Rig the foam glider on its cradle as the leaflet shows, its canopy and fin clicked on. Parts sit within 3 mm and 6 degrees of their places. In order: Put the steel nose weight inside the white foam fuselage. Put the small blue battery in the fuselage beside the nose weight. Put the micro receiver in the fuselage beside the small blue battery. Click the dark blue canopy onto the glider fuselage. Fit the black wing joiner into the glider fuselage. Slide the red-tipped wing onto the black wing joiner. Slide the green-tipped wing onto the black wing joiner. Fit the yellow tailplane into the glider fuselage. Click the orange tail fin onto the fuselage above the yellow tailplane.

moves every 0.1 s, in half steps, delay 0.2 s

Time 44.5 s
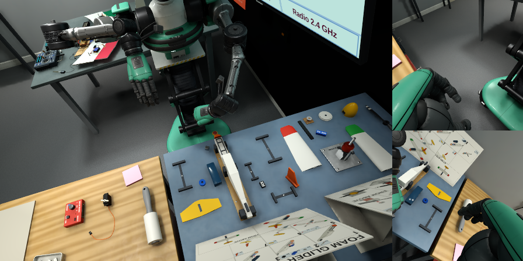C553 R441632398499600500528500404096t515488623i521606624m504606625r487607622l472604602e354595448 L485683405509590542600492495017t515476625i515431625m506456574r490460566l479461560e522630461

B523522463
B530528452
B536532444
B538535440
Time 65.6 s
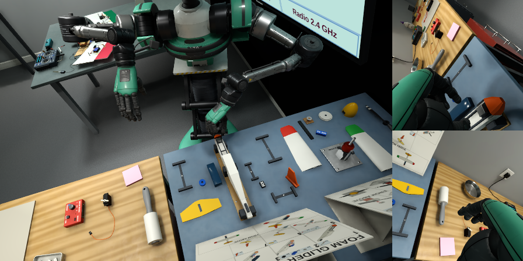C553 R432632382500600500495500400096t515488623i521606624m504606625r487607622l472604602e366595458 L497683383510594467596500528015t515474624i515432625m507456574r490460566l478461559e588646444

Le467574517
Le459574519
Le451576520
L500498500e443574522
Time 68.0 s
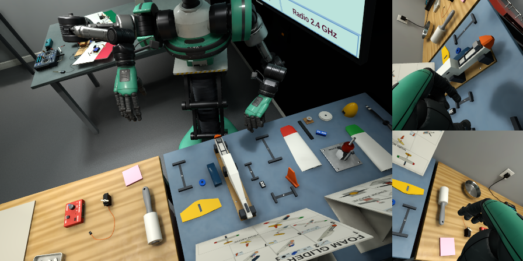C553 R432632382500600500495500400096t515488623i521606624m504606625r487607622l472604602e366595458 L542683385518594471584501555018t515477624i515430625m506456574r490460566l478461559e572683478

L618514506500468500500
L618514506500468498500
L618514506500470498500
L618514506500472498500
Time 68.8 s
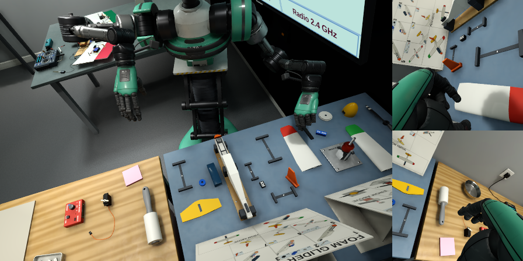C553 R432632382500600500495500400096t515488623i521606624m504606625r487607622l472604602e366595458 L590689388528594480555501583018t515477624i515430625m506456574r490460566l478461559e576682487

L572522503500490498500
L547526502
L523520501
hold
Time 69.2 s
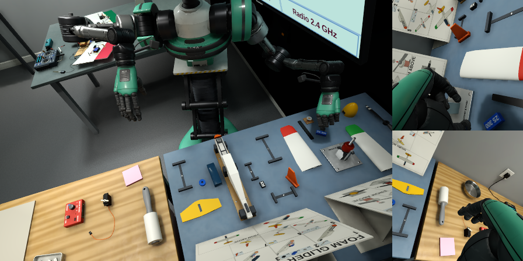C553 R432632382500600500495500400096t515488623i521606624m504606625r487607622l472604602e366595458 L608694389530594483547501588018t515477624i515430625m506456574r490460566l478461559e578681487

hold
hold
hold
hold
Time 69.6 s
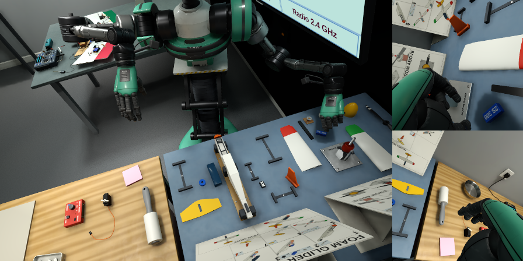C553 R432632382500600500495500400096t515488623i521606624m504606625r487607622l472604602e366595458 L610695389530594483547501588018t515477624i515430625m506456574r490460566l478461559e578681487

L498498500
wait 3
L499522506500498500500
L498546511502496500500
L497564513502496500500
L496562511500496500500
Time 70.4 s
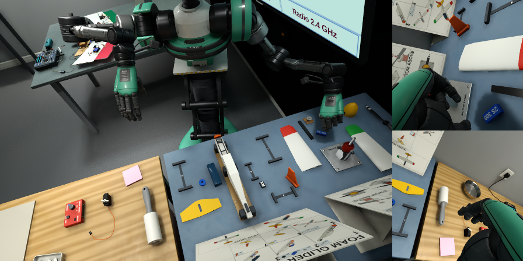C553 R432632382500600500495500400096t515488623i521606624m504606625r487607622l472604602e366595458 L609698390531594483546501589018t515477624i515430625m506456574r490460566l478461559e576682489

L497550507
L499534504
hold
L500506500
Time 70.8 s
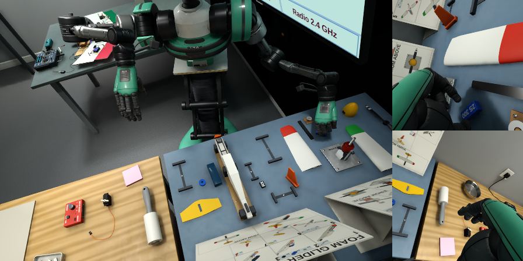C553 R432632382500600500495500400096t515488623i521606624m504606625r487607622l472604602e366595458 L609709392531594484544500590018t515477624i515430625m506456574r490460566l478461559e573684492

L500500500
hold
hold
hold
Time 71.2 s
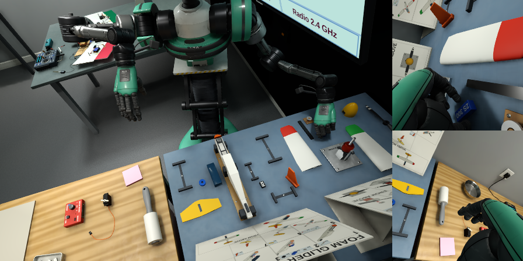C553 R432632382500600500495500400096t515488623i521606624m504606625r487607622l472604602e366595458 L609711392531594484544500590018t515477624i515430625m506456574r490460566l478461559e573684492

L502504500
L502508500502500502500
L500510500
hold
L500506500
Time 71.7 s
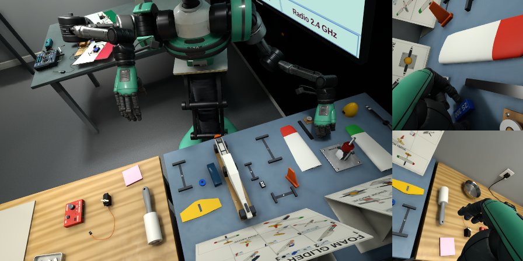C553 R432632382500600500495500400096t515488623i521606624m504606625r487607622l472604602e366595458 L609712392530594485544500590019t515477624i515430625m506456574r490460566l478461559e573684492

hold
Lt501500500
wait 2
L500500500t501495500i500503500
L500498500
L500496500i500504500
Lt500496500i500504500
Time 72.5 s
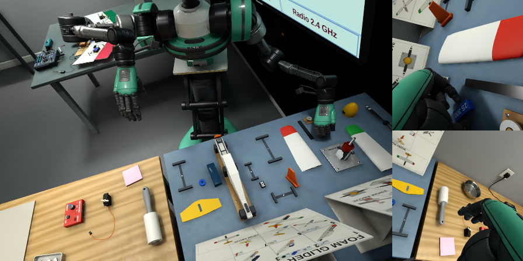C553 R432632382500600500495500400096t515488623i521606624m504606625r487607622l472604602e366595458 L609712392530594485544500590015t515474624i515432625m506456574r490460566l478461559e573684492

Lt500496500i500504500
Li500504500
L500500500t500496500i500504500
Li500504500
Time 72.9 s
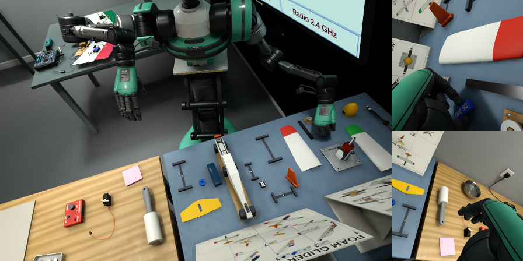C553 R432632382500600500495500400096t515488623i521606624m504606625r487607622l472604602e366595458 L609711392530594485544500590008t515469624i515437625m506456574r490460566l478461559e573684492

Lt500496500i500504500
Lt500498499i500503499
Lt501493498i501506498m500500497r500499498l501499498
Lt501492497i501507497r500500497
Lt501491498i501508498m500500497r500500497l501499497
Lm500500497r500500497
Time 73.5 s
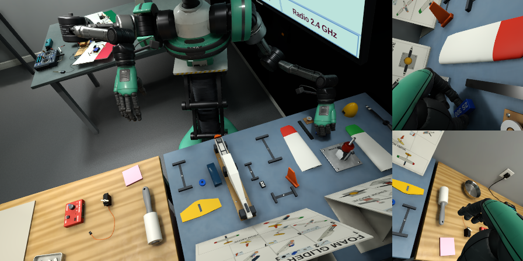C553 R432632382500600500495500400096t515488623i521606624m504606625r487607622l472604602e366595458 L609711392530594485544500590005t515467624i516439625m507456572r490460564l479460558e573684492

Lm500500497r500500497l500500498
Lm500500497r500500497l500500498
L498496500
L489480498500502500500m500500497r500499497l500499498
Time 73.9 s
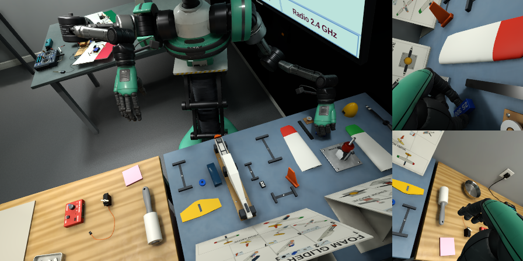C553 R432632382500600500495500400096t515488623i521606624m504606625r487607622l472604602e366595458 L609711392530594485544500590004t515467624i515439625m507456569r490460561l479460555e573684492

L475462497500504500500
L447452491502508498500e498500492
L418454486504514497500m500500497r500499498l500499498e494504491
L396462483503518495500
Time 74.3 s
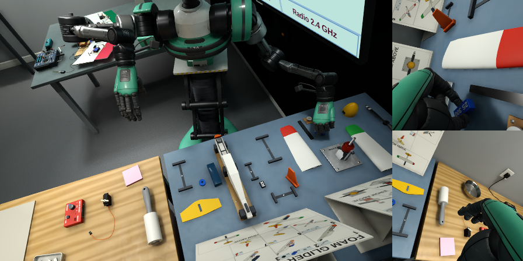C553 R432632382500600500495500400096t515488623i521606624m504606625r487607622l472604602e366595458 L604705391530594485547499588004t515467624i515439625m507456566r490459558l478459553e573684492

L386472483503522495500
L382478482503526495500m500499499r499499499l500500499
L379480480505530495500
L379480480505530495500e497500464
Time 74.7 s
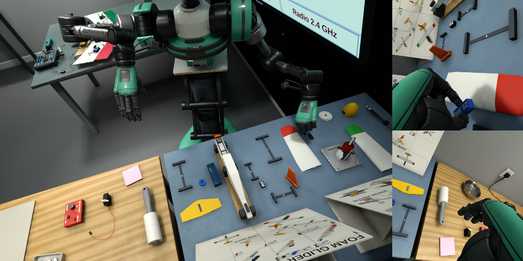C553 R432632382500600500495500400096t515488623i521606624m504606625r487607622l472604602e366595458 L582699387532593482559496581004t515467624i515439625m507455563r490458556l478458551e572684489

L382478482503532495500e495502458
L382478482503532495500e492500453
L382480482503532493500e493498444
L381478480501532494500e487498439
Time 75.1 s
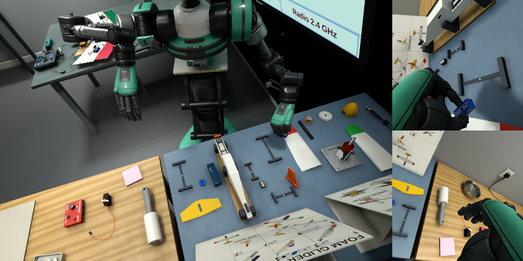C553 R432632382500600500495500400096t515488623i521606624m504606625r487607622l472604602e366595458 L558695384531592478575490566005t515467624i515439625m507455563r490458556l478458551e572684481

L382480482501532494500e480498435
L380478482501532494500e471496430
L380478482501530494500e463494428
L380478482501528496500e456494427
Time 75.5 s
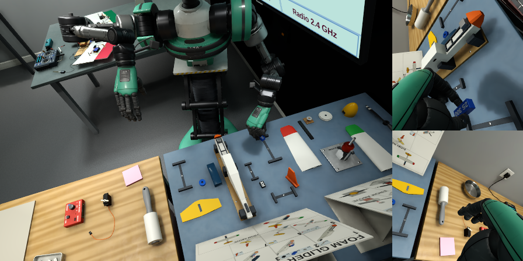C553 R432632382499600500495500400096t515488623i521606624m504606625r487607622l472604602e366595458 L534691380531591472586485548005t515467624i515439625m507455563r490458556l478458551e568684468

L384480481501524496500e449494431
L390488482499520496500
L401498484500516498500
L426514489500510498500
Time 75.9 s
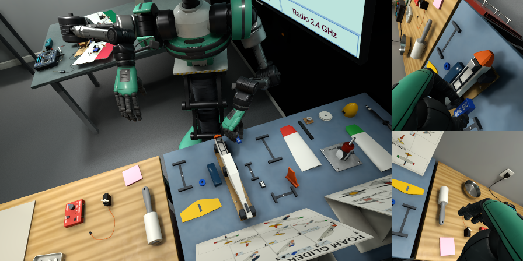C553 R432632382499600500495500400096t515488623i521606624m504606625r487607622l472604602e366595458 L510687376530590468593481533005t515467624i515439625m507455563r490458556l478458551e558682454

L456524493498506500500
L481520496
L494508499
hold
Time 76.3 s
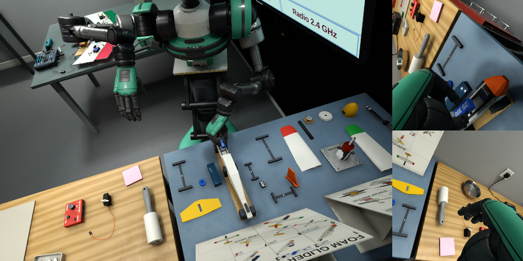C553 R432632382500600500495500400096t515488623i521606624m504606625r487607622l472604602e366595458 L499691374529589466594481528005t515467624i515439625m507455563r490458556l478458551e553682451

hold
hold
L502510502498500502500
L503518505
L503520505498500502500
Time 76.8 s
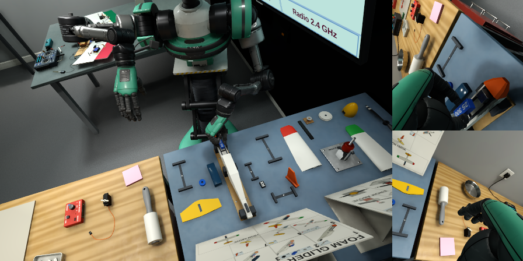C553 R432632382500600500495500400096t515488623i521606624m504606625r487607622l472604602e366595458 L499691374528589465594482528005t515467624i515439625m507455563r490458556l478458551e553683452

L500512502
L498506500
L495502503
L493500504500500502500
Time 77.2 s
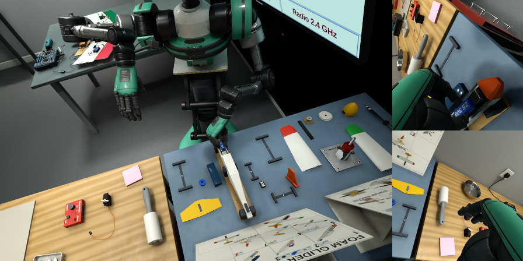C553 R432632382500600500495500400096t515488623i521606624m504606625r487607622l472604602e366595458 L499694375527590464594483528005t515467624i515439625m507455563r490458556l478458551e554684454

L495500505501500506500
L500500502501500516500
L506502501501500526500
L508504498502500528500
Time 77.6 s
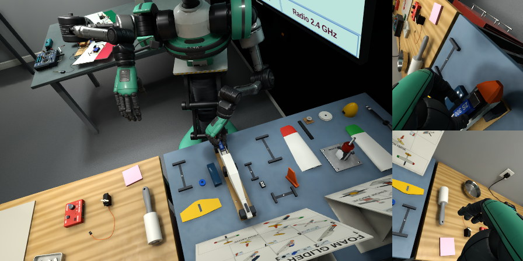C553 R432632382500600500495500400096t515488623i521606624m504606625r487607622l472604602e366595458 L498695375523591465595487528005t515467624i515440625m507455563r490458556l478458551e554684456

L506504499502500522500
L504504499500500512500
hold
L502502500500500502500
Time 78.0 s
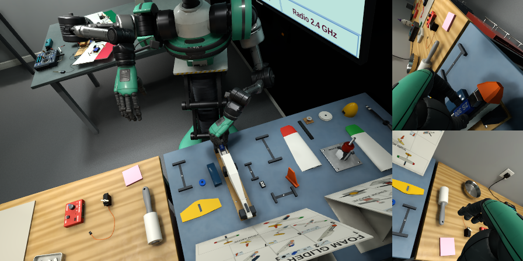C553 R432632382500600500495500400096t515488623i521606624m504606625r487607622l472604602e366595458 L499695375508594466596501528005t515467624i515440625m507455563r490458556l478458551e555686460

hold
hold
hold
hold
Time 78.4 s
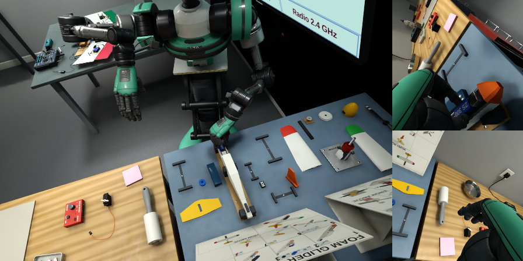C553 R432632382500600500495500400096t515488623i521606624m504606625r487607622l472604602e366595458 L499696375508594466596502528005t515467624i515440625m507455563r490458556l478458551e555686460

Lt501494498i501506498r500499500
Lt500498499i500502499
Lt500501500i500499500r500501500
Lt500501500i500499500r500501500
Lt500502500i500498500
Lt500503500i499498500
